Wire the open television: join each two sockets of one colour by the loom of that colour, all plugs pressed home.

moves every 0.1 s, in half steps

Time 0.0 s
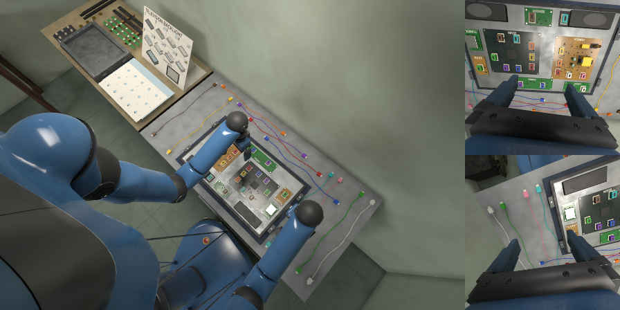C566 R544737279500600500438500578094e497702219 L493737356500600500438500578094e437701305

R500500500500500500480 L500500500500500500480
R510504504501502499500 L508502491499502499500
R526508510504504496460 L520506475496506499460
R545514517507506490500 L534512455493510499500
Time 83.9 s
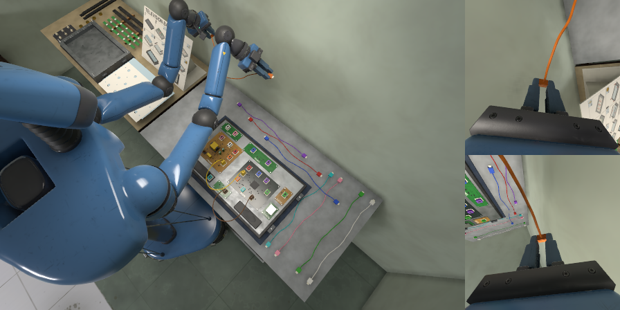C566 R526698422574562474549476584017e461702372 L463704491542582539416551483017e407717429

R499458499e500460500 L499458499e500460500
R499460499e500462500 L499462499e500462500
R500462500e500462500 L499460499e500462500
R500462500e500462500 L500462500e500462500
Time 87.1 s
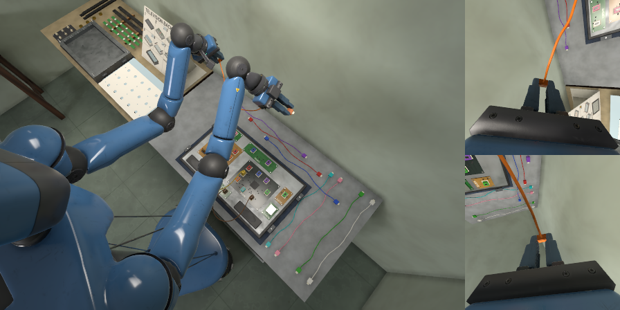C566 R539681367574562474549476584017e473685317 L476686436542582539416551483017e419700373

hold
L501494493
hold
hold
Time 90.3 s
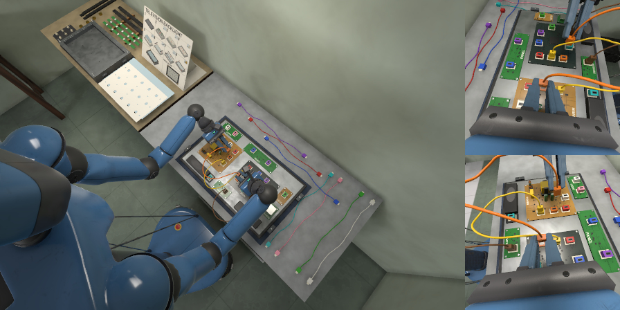C566 R492764337453570554570493571017e463744251 L479765369554570453429506430017e394740338

R495520512483500512500 L513518495486500515500
R496506504
R499500501499500501500
L500498500
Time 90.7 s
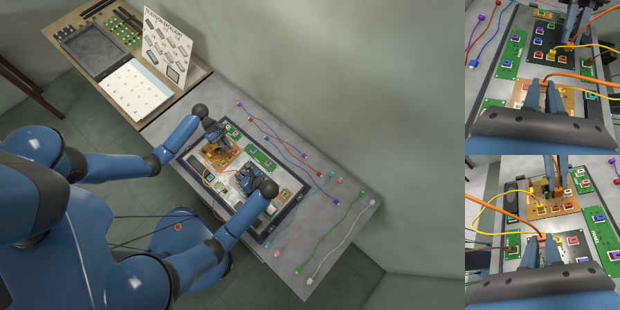C566 R492766338450571550571500571017e466743254 L480766369550570450429500429017e397738341

hold
hold
hold
hold
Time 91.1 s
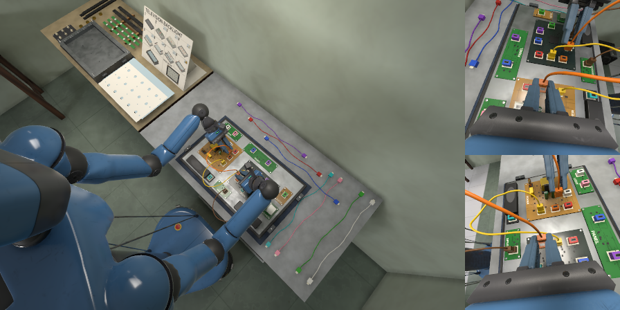C566 R492766338450571550571500571017e466743254 L480766369550570450429500430017e397738341

hold
hold
hold
R500500497 L501500499
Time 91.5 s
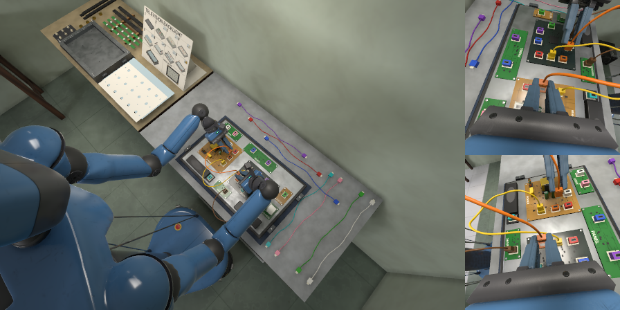C566 R492766338450571550571500571017e466743254 L480766369550570450429500430017e397738341

hold
hold
R500498500
hold
R499502499 L499502499
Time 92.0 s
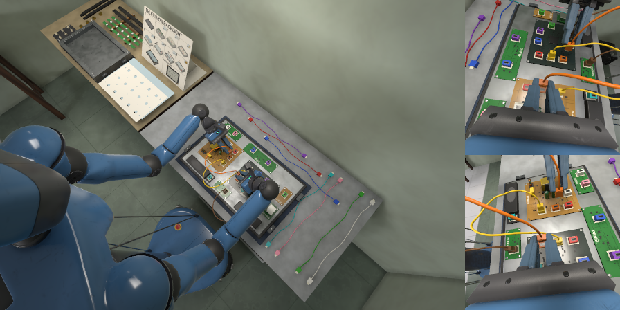C566 R492766338450571550571500571017e466743254 L481766369550570450429500430017e397738341

R496516496 L494514495
R494528492 L490528493499500501500
R495532493 L491534495
R497530497500502500500 L496530496
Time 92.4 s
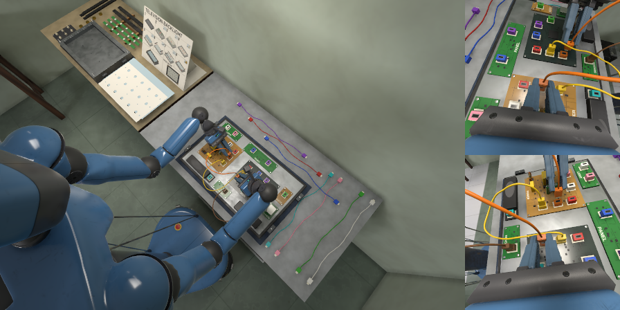C566 R491771337450570550571500571017e464744252 L479771368550570449429499430017e396739339

R500522500 L499522499
R500514500 L500514500
R500508500 L501508501
R500506500 L500506500
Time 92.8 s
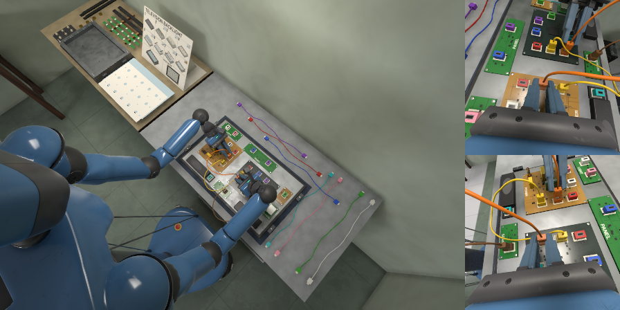C566 R491775337450570551571500570017e463744252 L479775367550570449429499430017e396739339

R500506500
hold
hold
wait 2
R499510501 L500512500
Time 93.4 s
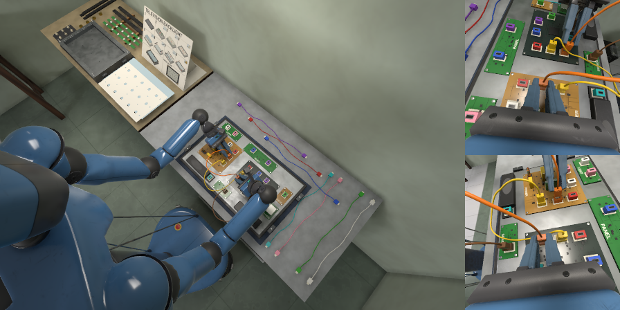C566 R491775337450570551571500570017e463744252 L479775367550570449429500430017e395739339

R499516501 L500518500
R499520501 L501522499
R499526501 L503528500
R499530501
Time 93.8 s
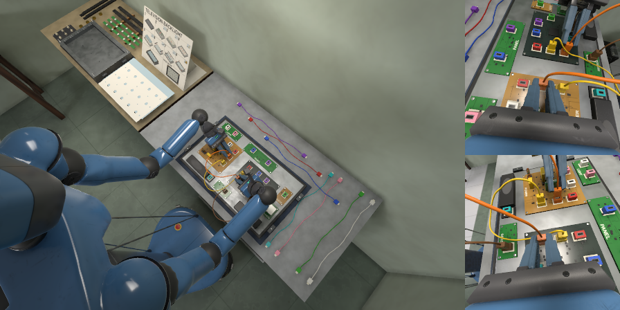C566 R491775337450569553571498570017e463744252 L479775368552569449429501430017e396738339

R497534503
L501528499
hold
R499520501 L501526499
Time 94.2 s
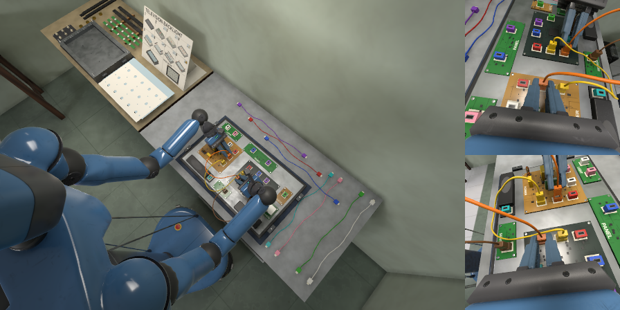C566 R491777337450569552571498570017e463744252 L479775368552568449429501430017e396739340

R499516501 L501524499
R499512501
R499510501
R499508501
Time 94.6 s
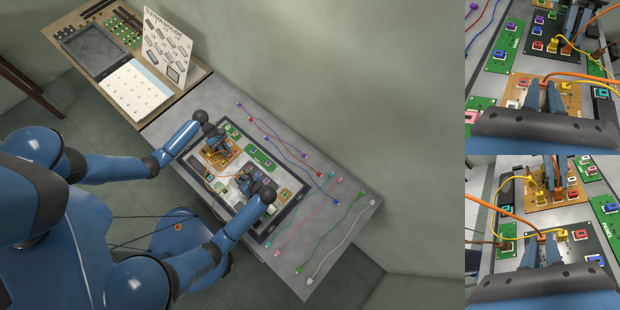C566 R491777337450570551571500570017e463744252 L479776368551569449429500429017e395739339

L499510499
hold
hold
R500504500 L499504499500500503500
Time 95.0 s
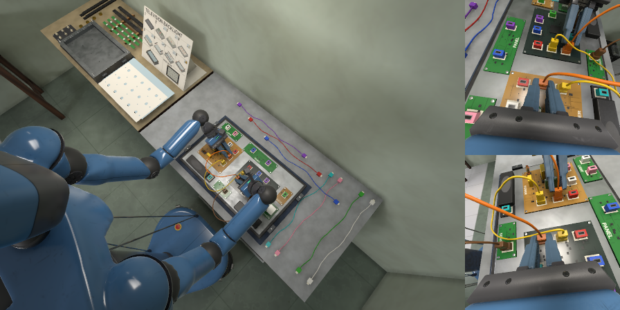C566 R491776337450570551571500570017e463744252 L479776368551570449429500429017e395739339

R500500500497500500510 L499500499500500503510
R500500500497500500508 L499500499500500503508
hold
hold
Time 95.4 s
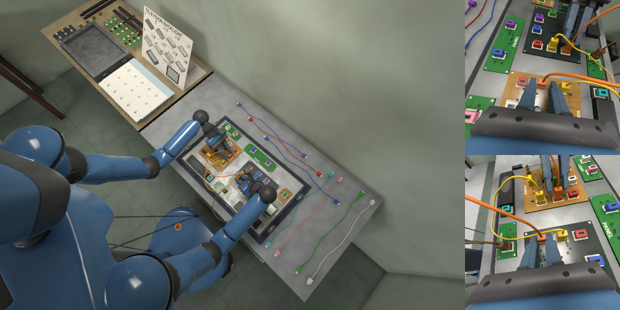C566 R491776337450570550571500570022e463744252 L479776368550570450429499429025e395739339

hold
hold
hold
hold
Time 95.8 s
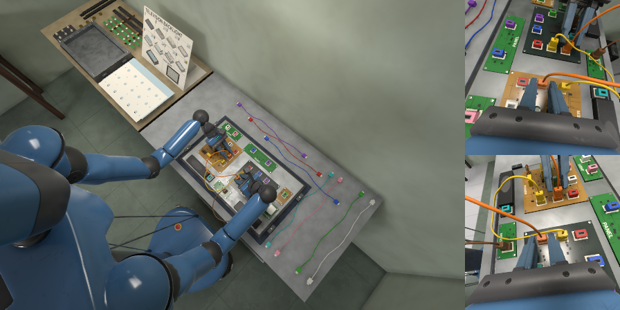C566 R491777337450571550571501570025e463744252 L479776368550570449429499429025e395739339

R511484488 L489484512
R523466475503500497500 L475464524
R537446463507498490500 L463446537501500496500
R545434454511496483500 L455434546502500491500
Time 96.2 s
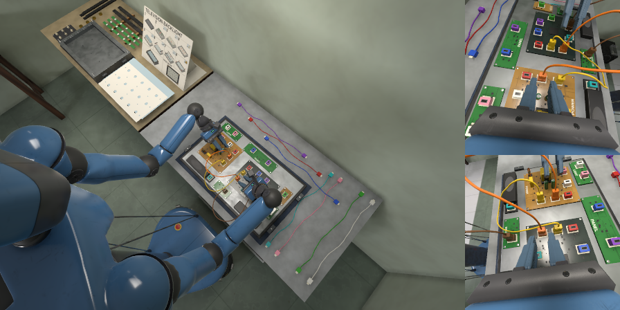C566 R496770332452571552571496571025e464744251 L474769373551570450429501429025e394739341

R553422451516496477500 L451422550502502489500
R560420450519496471503 L454418547504502487503
R577438446516496468500 L469432537504502487500
R593460444511496467500 L488450525504504487500
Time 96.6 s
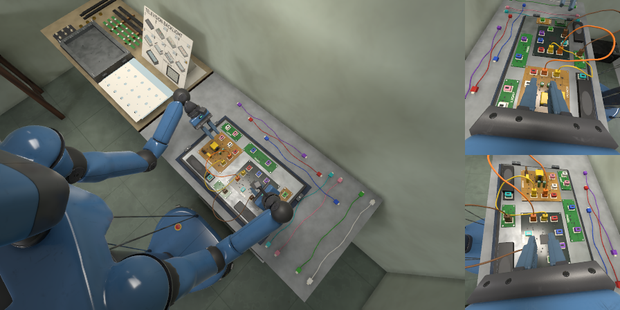C566 R512753319468573560564470571025e467744248 L465752383558566451429510430025e391737346

R606480451508496461500 L503464517504506487500
R608492463507492457500 L515472511505508488500
R595502492507484454500 L526478505504512490500
R580510522507478452500 L532484497504514490500
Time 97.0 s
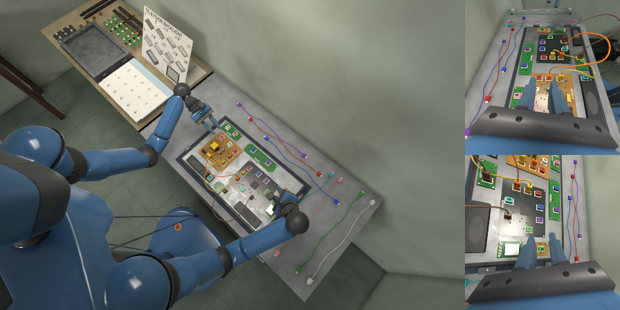C566 R534751314487577562544448573028e475742248 L469746385559562449425519436028e393735350

R563520550505474453500 L538490491504516490500
R546524568502472453500 L542496484504516493500
R536526579500470453500 L543498480503516494500
R529528584498470455500 L542502476503518494500
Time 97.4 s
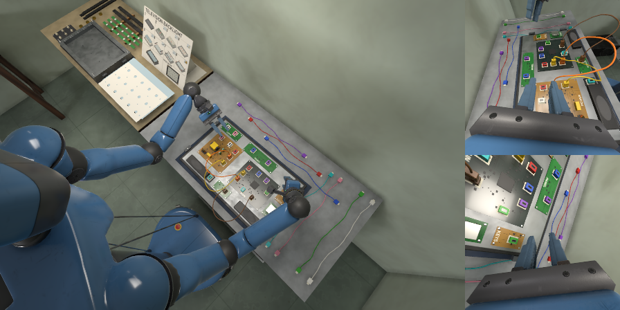C566 R544756328500578562507438578028e479739253 L478745381556560443419525447028e399732352

R521526577498472460500 L534504475503516497500
R517522564497476468500 L527504476501514499500
R512516549499482475500 L520502481501510499500
R506512535498488482500 L514502485501506499500
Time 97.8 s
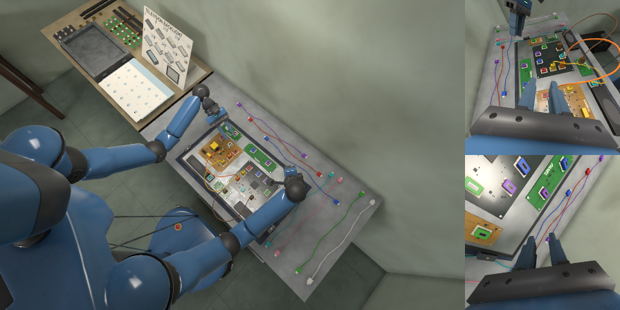C566 R548761341508579561481441578028e481737259 L484746377551560439415526455028e404729353

R502506518498494490500 L508502491
R499500507
L499500499500500500500
hold
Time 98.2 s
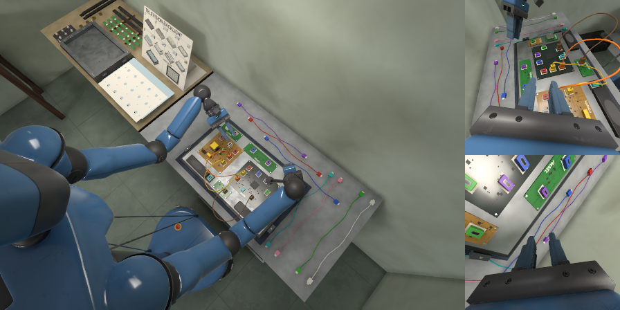C566 R548761342509579561478442578028e481736261 L484746376551560438414527456028e405729352

hold
hold
B501497499
B504489495
B509478489
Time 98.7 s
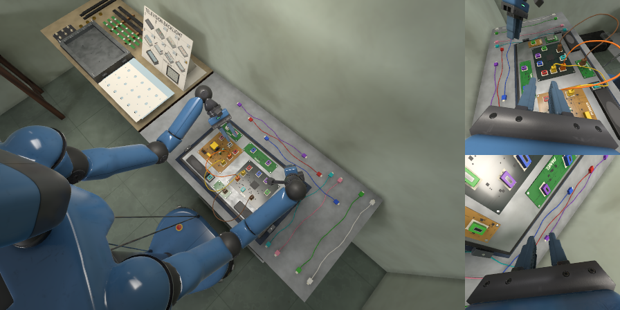C566 R551760340510579561478442579028e483736259 L487746374550560438414527457028e407729352

B514466484
B519457480
B522449477
B523445475
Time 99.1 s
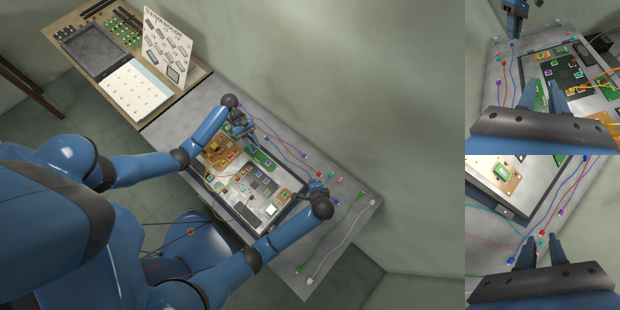C566 R577761321514579560484442580028e500736247 L516746359546560435411527462028e430729343

B523443474
L497496500 B523443473
B522445474
B520450477
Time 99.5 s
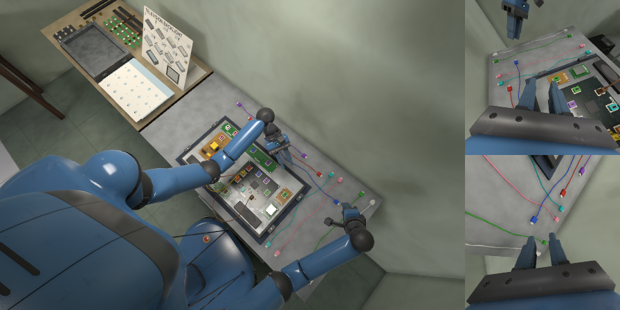C566 R606761295518579559490442581028e524736227 L548746338540560431409527470028e462729329

B518457480
B515466483
B510476488
B505488494
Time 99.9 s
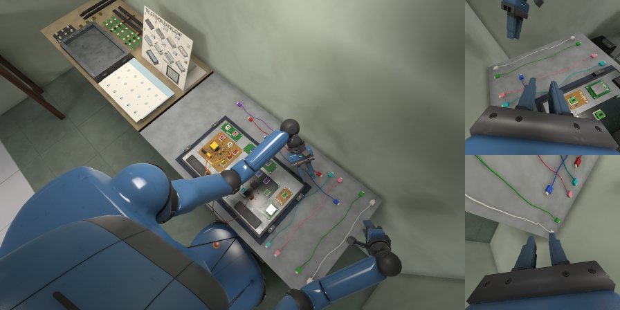C566 R622762279520579558494442581028e538736213 L566746325537561430407526474028e482729319

hold
hold
hold
hold
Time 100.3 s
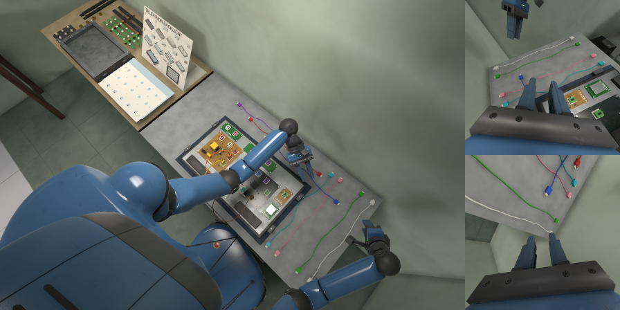C566 R620761280521579558494442581028e538736213 L564746326538560429407527474028e482729318

hold
hold
hold
hold
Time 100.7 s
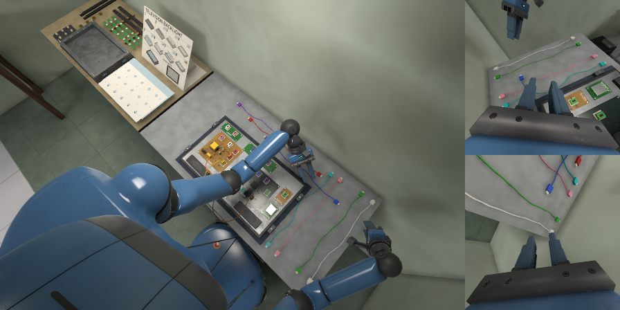C566 R621761279521579558494442581028e539736213 L566746325537560430407527474028e482729318

hold
hold
R508506512498496493500 L504506490500504500500
R514514526494490486500 L506512479500508503500
